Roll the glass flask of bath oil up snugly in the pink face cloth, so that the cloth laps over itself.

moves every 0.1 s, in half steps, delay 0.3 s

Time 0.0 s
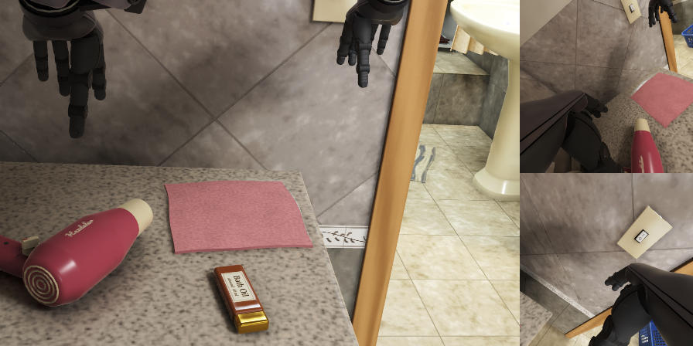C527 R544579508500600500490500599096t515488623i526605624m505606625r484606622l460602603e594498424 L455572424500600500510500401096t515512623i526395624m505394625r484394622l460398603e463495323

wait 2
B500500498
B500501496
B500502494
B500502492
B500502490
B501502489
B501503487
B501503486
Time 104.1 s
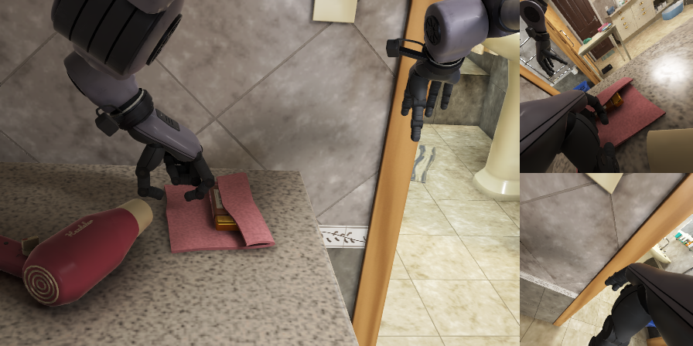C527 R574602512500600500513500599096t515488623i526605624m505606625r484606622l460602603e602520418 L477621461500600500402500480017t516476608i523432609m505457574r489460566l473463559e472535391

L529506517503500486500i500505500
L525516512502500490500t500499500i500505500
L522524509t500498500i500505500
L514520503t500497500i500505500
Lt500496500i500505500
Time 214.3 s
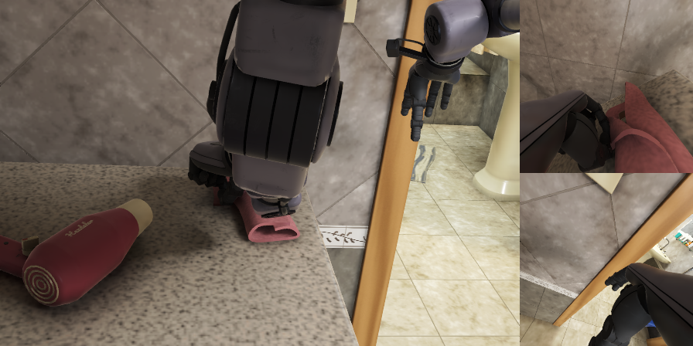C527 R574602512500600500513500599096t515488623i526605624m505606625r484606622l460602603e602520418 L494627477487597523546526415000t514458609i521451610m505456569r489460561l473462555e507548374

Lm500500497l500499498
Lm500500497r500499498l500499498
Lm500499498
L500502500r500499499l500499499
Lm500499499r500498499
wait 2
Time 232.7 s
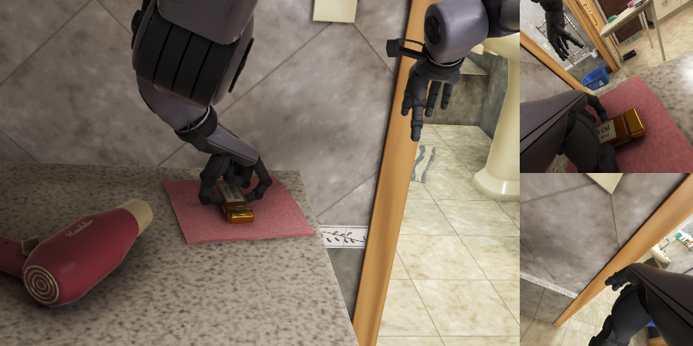C527 R574602512500600500513500599096t515488623i526605624m505606625r484606622l460602603e603520418 L498627472500600500412500452021t515478609i523429610m505455563r488457556l472460551e488542392

Lt501496499i500505499
Lt500501500i500500501
Li500499500
Lt500501500
Lt500501500i500499499
Lt500503501i500497500
Lt500505500i500495500m500501503r500501503l500501502
Lt501505500m500501507r500502506l500501504
Lt501502499i500498500m500502507r500502507l500501504
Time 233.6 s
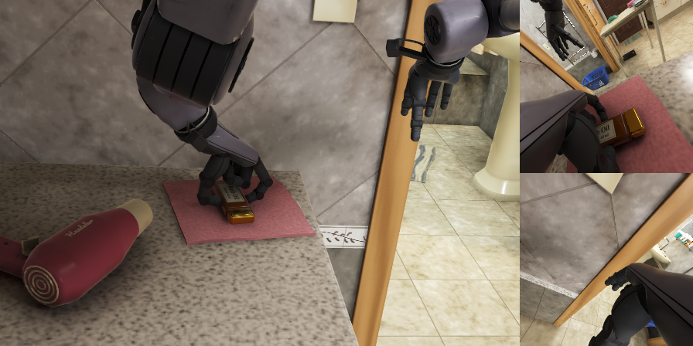C527 R574602512500600500513500599096t515488623i526605624m505606625r484606622l460602603e602520418 L498627472499600500412500452024t515480609i523427610m505455563r488457556l472460551e488542392

Lm500500506r500501505l500501505
Lm500500505r500501504l500501504
Lt500499500l500501504
hold
L500496500
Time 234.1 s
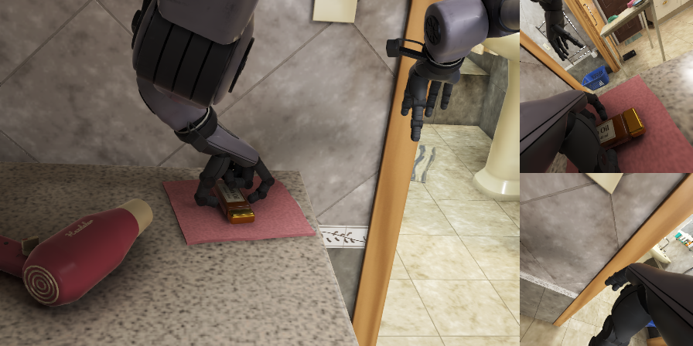C527 R574602512500600500513500599096t515488623i526605624m505606625r484606622l460602603e602520418 L498627472499600500412500452030t516485608i524423610m505457571r489460564l473462557e488542392

L501480501
L504464502500502500500
L510466505500510500500
L514476506500520500500
L519486512500526500500
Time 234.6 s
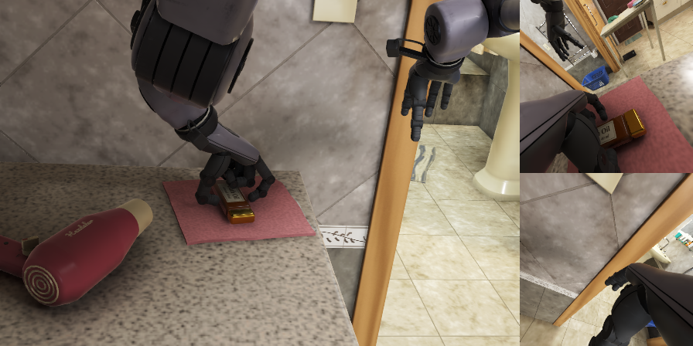C527 R574602512500600500513500599096t515488623i526605624m505606625r484606622l460602603e602520418 L499625472500600500412500452029t516484608i524423610m505457574r489460566l473462560e488542392

L522490512499528499500
L515496508499518499500
hold
hold
hold
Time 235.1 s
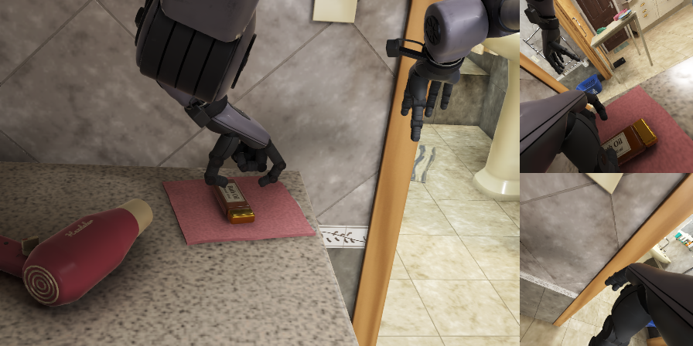C527 R574602512500600500513500599096t515488623i526605624m505606625r484606622l460602603e602520418 L503619474500600500405500470029t516484608i524423610m505457574r489460566l473462560e490542396

L522502509t500499500i500501500
L544504519t500496500i500505500
L564506526
L567506526t500494500i500505500
L563506524i500505500
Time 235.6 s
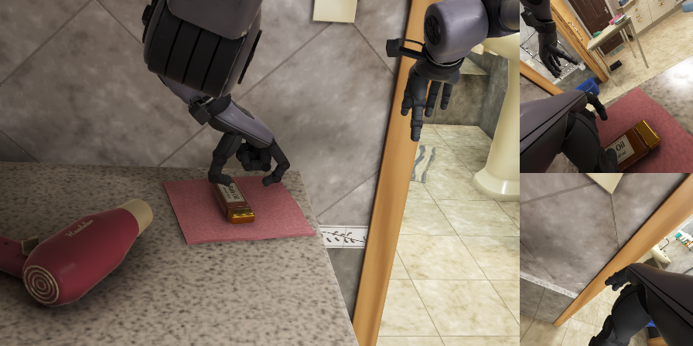C527 R574602512500600500513500599096t515488623i526605624m505606625r484606622l460602603e602520418 L506620475500600500404500471029t516484608i524423610m505457574r489460566l473462560e493542398

L550504519
L531502513t500498500
Lt500501500i500502499
Lt500496499i499506498m500500498r500499498l500500498
Lt499500500i500499500m500500501r500500501l500501500
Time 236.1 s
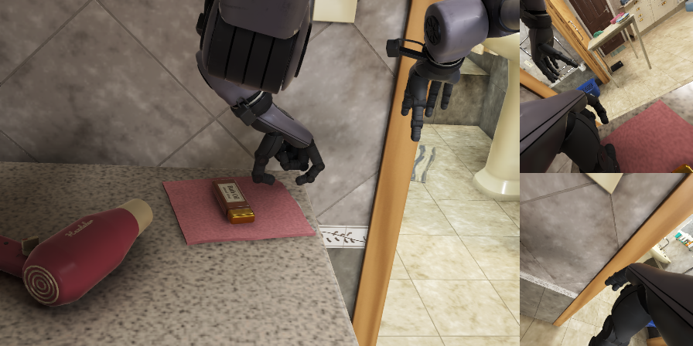C527 R574602512500600500513500599096t515488623i526605624m505606625r484606622l460602603e602520418 L520621481500600500404500471019t516477608i523431610m505457574r489460566l473462560e503542403

Lt500499500i500498501m500500501r500500501
Ll500500501
L500512500500500506500
L503532500497500514500
L507542502495500515500
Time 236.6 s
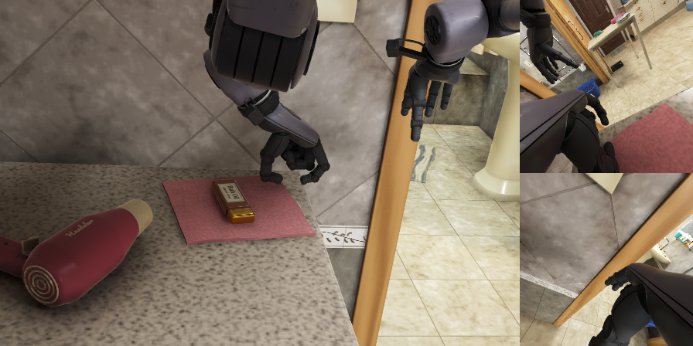C527 R574602512500600500513500599096t515488623i526605624m505606625r484606622l460602603e602520418 L521621482500600500404500471016t515475608i523432610m505457574r489460566l473463559e504542404

L506536503
L499524501
L497510500
hold
Lt499501501
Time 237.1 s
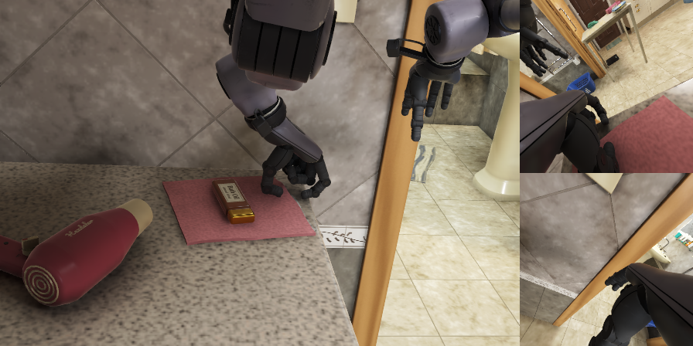C527 R574602512500600500513500599096t515488623i526605624m505606625r484606622l460602603e603520418 L522629482492600497405492471016t516475608i523432609m505457574r489460566l473463560e509540409

hold
Lt500497501i500503501
Lt500495500i500504500
L499502499i500504500
Li500505500
hold
Li500504501
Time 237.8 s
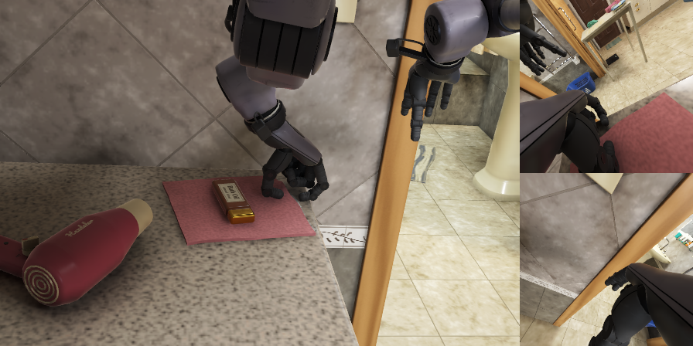C527 R574602512500600500513500599096t515488623i526605624m505606625r484606622l460602603e602520418 L521629482492600498405492471011t516472608i522436609m505457574r489460566l473463560e509540409

Lt500498501i500504501
Lt500497501i500505500
L500502497t500496501i500505500
Lt500496500i500505500
Lt500496500i500506500
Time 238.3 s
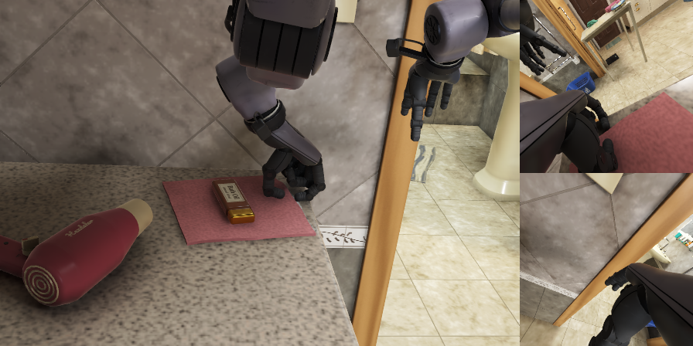C527 R574602512500600500513500599096t515488623i526605624m505606625r484606622l460602603e602520418 L522629482492600498405491471006t516470608i522441610m505457574r489460566l473463560e509540409

Lt500501500i500506499
Li500504499
Lt500496499i500504497m500500499r500500499l500500499
Lt500493498i499505496m500500497r500500497l500500497
hold
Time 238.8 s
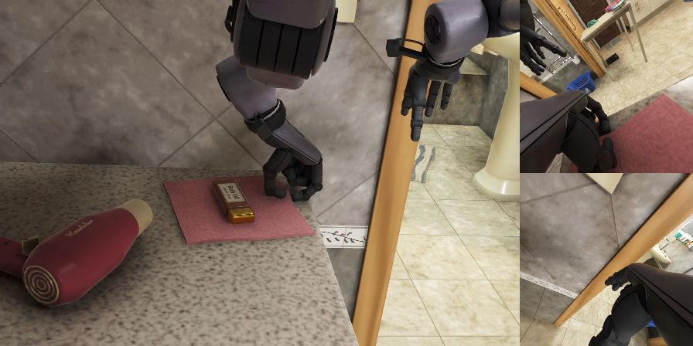C527 R574602512500600500513500599096t515488623i526605624m505606625r484606622l460602603e602520418 L522629482492600498405491471002t516469608i521447611m505457574r489460566l473462560e509540409

L500502497m500500497r500500497l500500497
Lm500500497r500500497l500500498
Lt501496499m500500497l500500498
Li500503499m500500497r500500497l500500498
Lt501496499m500500497l500499498
L499496499502500493500t501495499i500504499m500500497r500499497l500499498
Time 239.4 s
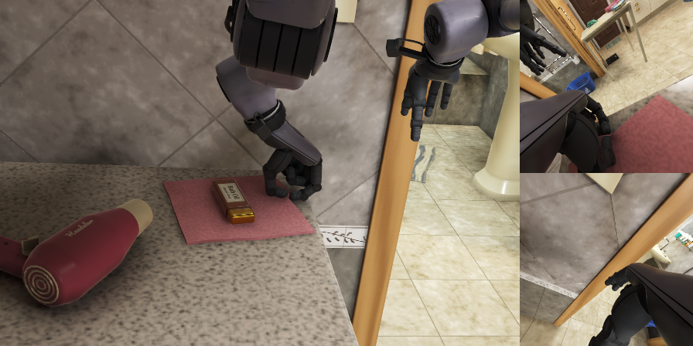C527 R574602512500600500513500599096t515488623i526605624m505606625r484606622l460602603e602520418 L522629482492600498405491471000t515466607i521450608m505457570r489460561l473462555e509540409

L494486497507500478500i500504498m500500497l500499498
L490478495510500466500i500505498r500499498
L487474495512500462500t501495498m500499498r500499499l500499499
L486470497509500465500r500499499l500499499
L479464495507500472500t501495498i500505497r500499499
